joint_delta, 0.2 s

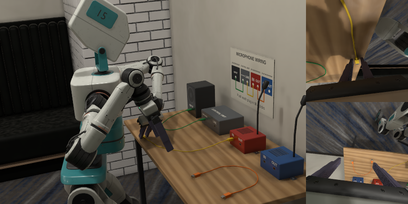R joints 133 107 -84 128 -74 115 -165, 276 -440 1052, 34 6 -94, -17 99 0, 128. L joints 96 25 -121 124 -81 93 33, 241 226 800, -27 51 -82, -89 -46 0, 28. Torso joints 304. Base. Camera 148 -1707 1609, 8 95 -31, 99 -10 -7

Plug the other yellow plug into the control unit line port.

L496502495502492496501500 B500500500
